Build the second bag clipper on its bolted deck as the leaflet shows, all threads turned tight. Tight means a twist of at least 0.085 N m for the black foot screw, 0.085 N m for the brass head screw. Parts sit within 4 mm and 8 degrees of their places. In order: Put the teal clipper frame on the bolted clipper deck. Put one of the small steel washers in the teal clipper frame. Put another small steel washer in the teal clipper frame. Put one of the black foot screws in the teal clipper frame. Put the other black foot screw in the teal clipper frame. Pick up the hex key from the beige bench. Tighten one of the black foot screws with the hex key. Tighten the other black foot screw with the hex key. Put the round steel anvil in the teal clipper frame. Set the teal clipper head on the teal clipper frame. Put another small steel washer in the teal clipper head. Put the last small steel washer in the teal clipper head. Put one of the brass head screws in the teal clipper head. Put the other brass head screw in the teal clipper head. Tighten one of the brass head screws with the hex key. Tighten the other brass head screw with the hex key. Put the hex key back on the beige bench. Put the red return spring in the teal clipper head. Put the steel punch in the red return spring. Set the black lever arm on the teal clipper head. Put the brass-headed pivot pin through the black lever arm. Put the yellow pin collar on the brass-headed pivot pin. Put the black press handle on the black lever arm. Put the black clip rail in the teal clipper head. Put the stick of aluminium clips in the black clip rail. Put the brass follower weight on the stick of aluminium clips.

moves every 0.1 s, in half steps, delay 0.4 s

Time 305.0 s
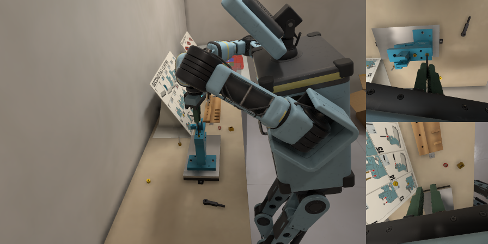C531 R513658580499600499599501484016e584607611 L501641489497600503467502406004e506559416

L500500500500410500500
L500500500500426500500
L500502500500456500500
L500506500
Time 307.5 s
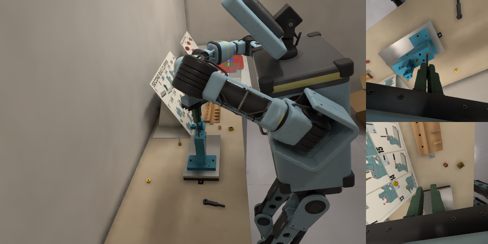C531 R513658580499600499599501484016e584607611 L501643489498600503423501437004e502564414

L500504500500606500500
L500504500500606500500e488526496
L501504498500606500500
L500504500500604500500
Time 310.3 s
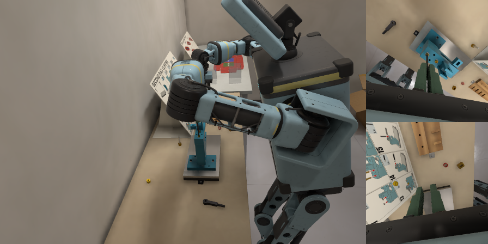C531 R513658580499600499599501484016e584607611 L501641489501600502463498593004e495578411

L500500500500398500500
L500500500500398500500e516468505
L500500500500396500500
L502498501500396500500
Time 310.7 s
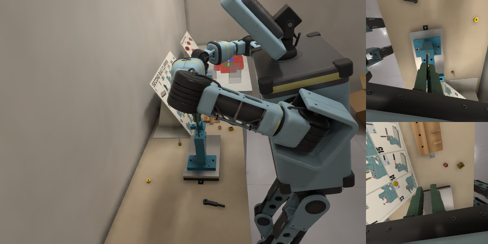C531 R513658580499600499599501484016e584607611 L501641489500600503412499548004e497573411

L502500501500396500500
L500500500500396500500e525464514
L500500500500396500500
L500498500500396500500
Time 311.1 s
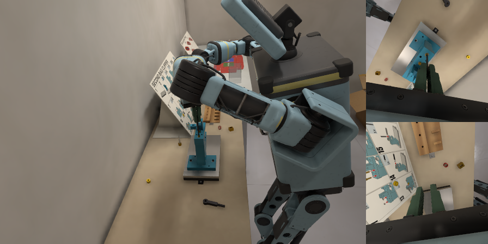C531 R513658580499600499599501484016e584607611 L501641489499600503406500465004e500566413

L500502500500398500500
L500500500500396500500
L500500500500396500500
L500500500500398500500e536466522
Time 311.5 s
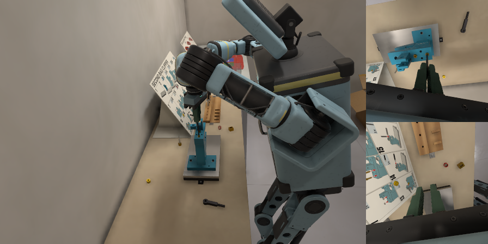C531 R513658580499600499599501484016e584606611 L501641489498600503458502409004e505559415

L500498500500398500500
L500498500498410499500
L500498500500426500500
L498504499500458500500
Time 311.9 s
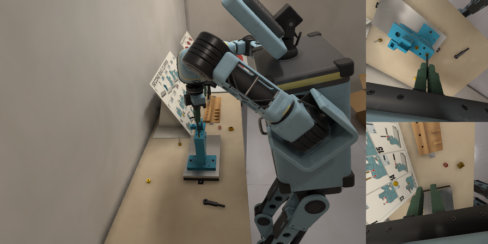C531 R513658580499600499599501484016e584607611 L501641489497600502524502403004e511553419

L500508500500486500500
L500508500
L500508500
L500506500500500500500
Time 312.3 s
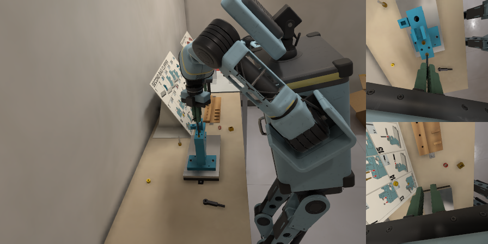C531 R513658580499600499599501484016e584607611 L501641489498600500582502442004e518547424

hold
hold
L500504500500544500500
L500504500500588500500
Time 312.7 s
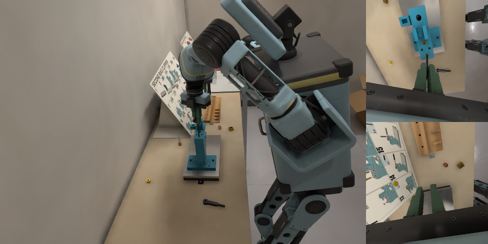C531 R513658580499600499599501484016e584607611 L501643489498600500583502444004e518547425

L500504500501604498500
L500504500501606498500
L500504500500606500500
L500504500500606500500
L500504500501606498500e472532481
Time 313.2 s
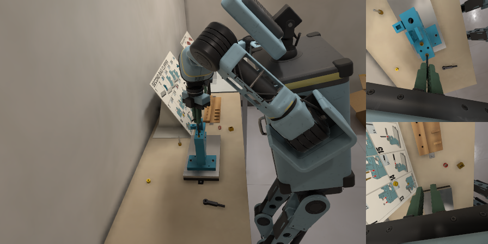C531 R513658580499600499599501484016e584607611 L501643489497600501562502422004e515550423

L500504500501606498500
L500504500500606500500
L500504500500608500500
L500504500500608500500
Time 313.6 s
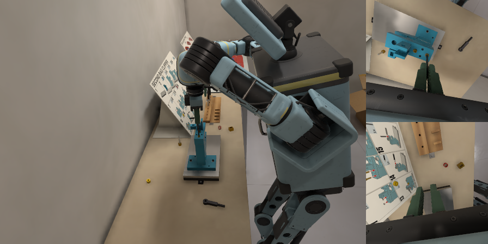C531 R513658580499600499599501484016e584607611 L501643489497600502499502400004e508557418

L500504500501606498500e481530485
L501504498501606498500
L501504498500608500500
L501504498500608500500
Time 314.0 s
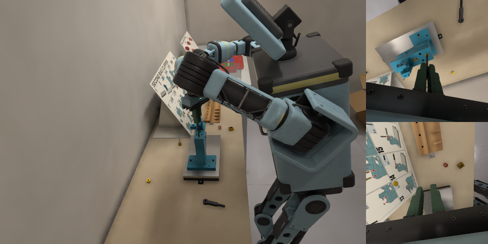C531 R513658580499600499599501484016e584607611 L501643489498600503423500436004e502564414

L500504500500606500500
L500504500500606500500e488528499
L500504500500606500500
L498504499500606500500
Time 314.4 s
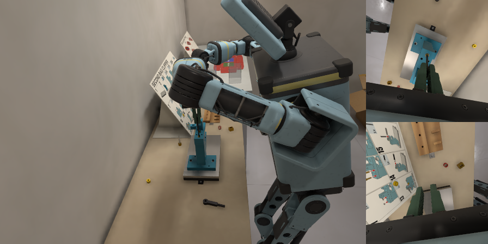C531 R513658580499600499599501484016e584607611 L501643489499600504400499509004e498570412

L498504499500606500500e491524498
L498504499500606500500
L498504499500606500500
L498504499500606500500
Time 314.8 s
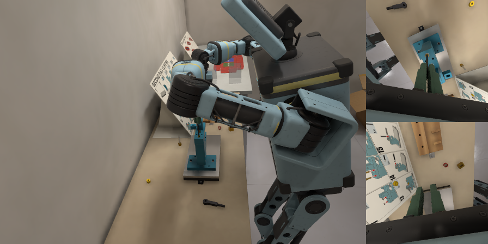C531 R513658580499600499599501484016e584607611 L501643489500600503436498577004e496576411

L498504499500606500500e494518501
L498504499500606500500
L500504500500604500500
L500504500500590500500
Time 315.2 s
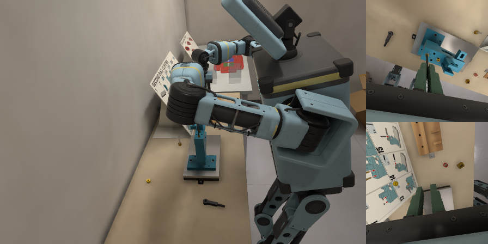C531 R513658580499600499599501484016e584607611 L501643489501600502508498600004e494581411

L498502499500568500500
L498496499500540500500
L500490500500508500500
L500488500499460502500e504480501
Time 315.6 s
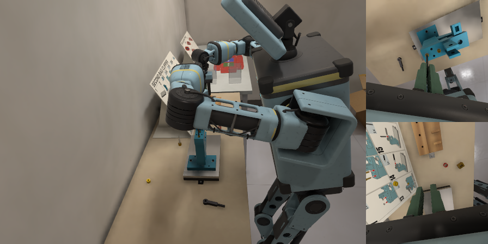C531 R513658580499600499599501484016e584607611 L501643488500600501576499565004e493585412

L500494500499420502500e507476500
L500500500500402500500
L499500502501400498500
L500502500501398498500e504482498
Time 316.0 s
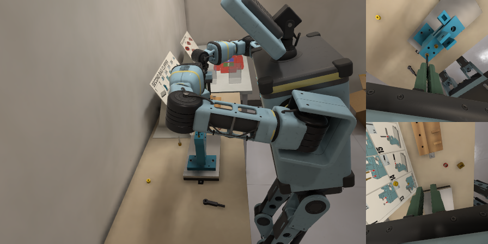C531 R513658580499600499599501484016e584607611 L501642488500600501592500540004e492587412

L500500500500398500500
L500500500500398500500
L500498500500398500500
L500500500500398500500e510474500
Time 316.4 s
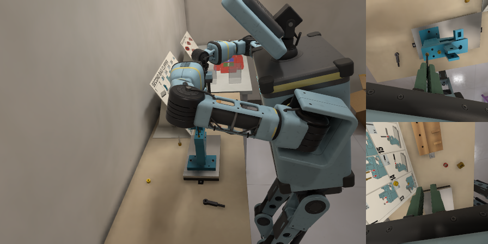C531 R513658580499600499599501484016e584607611 L501641488500600501556499583004e494583411

L500500500500402500500
L502500501501410498500
L500500500501426498500
L498504499500458500500
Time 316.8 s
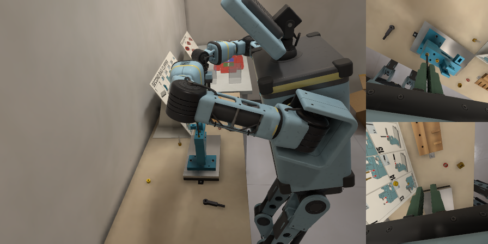C531 R513658580499600499599501484016e584607611 L501641489501600502474498596004e495579411

L500506500
L502508501500498500500
L500508500
L500506500
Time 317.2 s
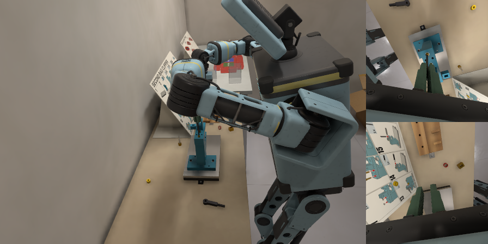C531 R513658580499600499599501484016e584607611 L501642489501600503420499560004e497574411

hold
hold
L500504500500542500500e497506500
L500504500500584500500
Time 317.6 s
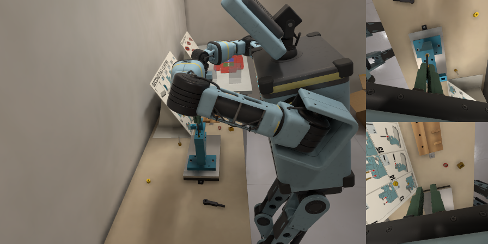C531 R513658580499600499599501484016e584607611 L501643489500600503417499555004e496574411

L500504500500602500500
L498504499500604500500
L498504499500604500500e493522500
L498504499500596500500
L500504500500562500500
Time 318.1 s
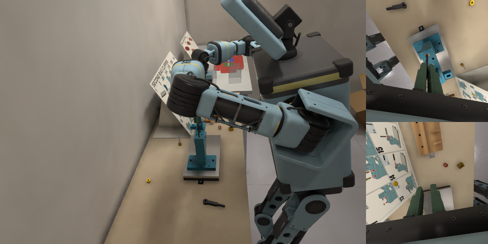C531 R513658580499600499599501484016e584607611 L501643489500600503436498577004e496576411

hold
hold
hold
L500502500500486500500
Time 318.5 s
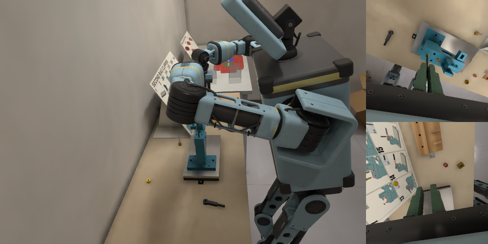C531 R513658580499600499599501484016e584607611 L501643488501600502504498600005e494581411

L500500500500472500500
L500492500502480501500
L500486500
L500484500
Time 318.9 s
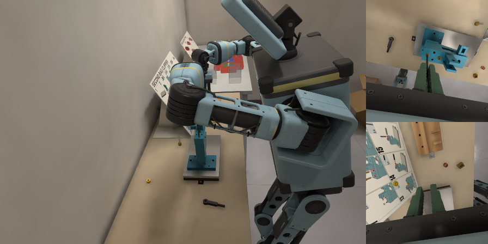C531 R513658580499600499599501484016e584607611 L501643488501600501514499599005e494581411

hold
hold
hold
L500486500
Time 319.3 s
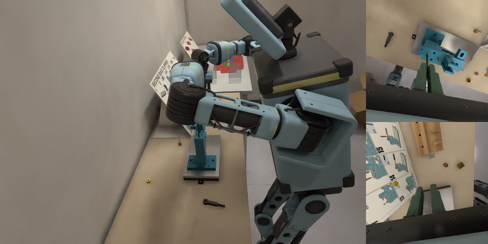C531 R513658580499600499599501484016e584607611 L501642488501600502501498600005e494580411

L500468500
L500456500
L500456500
L500472500
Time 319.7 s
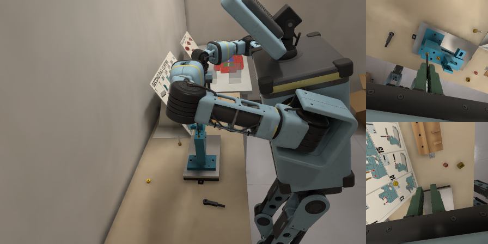C531 R513658580499600499599501484016e584607611 L501641488501600502501498600004e494580411

L500490500498498499500
Le503492502
L499500502500500500500
hold
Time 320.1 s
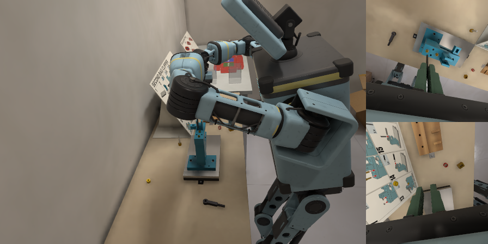C531 R513658580499600499599501484016e584607611 L501633488501600502501498600004e496576411

hold
B498504500
B495510500
B492516500
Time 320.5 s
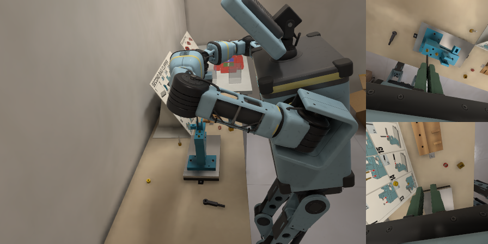C531 R513658580499600499599501484016e584607611 L501631489501600502500498600004e496575411

B489522500
B487528499
B485532499
B484533499
B484534500
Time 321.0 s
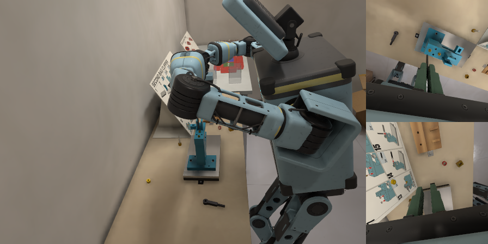C531 R514658577499600499599501484016e585607607 L502631485501600501500499600004e497575407

B484534500
B484532500
B486528499
B489523499
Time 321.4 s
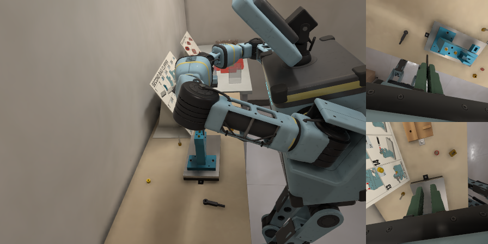C531 R519658562499600499599501483016e589607594 L506631471501600502501498600004e502575393

B492518500
B494512500
hold
hold
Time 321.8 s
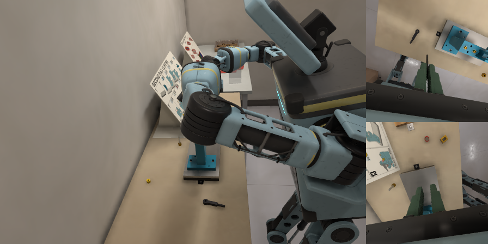C531 R523658547499600500599501483016e594607579 L511631456501600502501498600004e506575379

hold
hold
L500500497
hold
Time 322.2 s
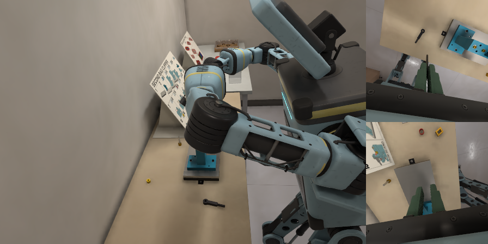C531 R525658542499600500599501483016e596607573 L513631450501600502501498600004e508575373

hold
hold
R495496476492500501504 L496504489514504498500
R492492448482500504500 L489506474528508496500
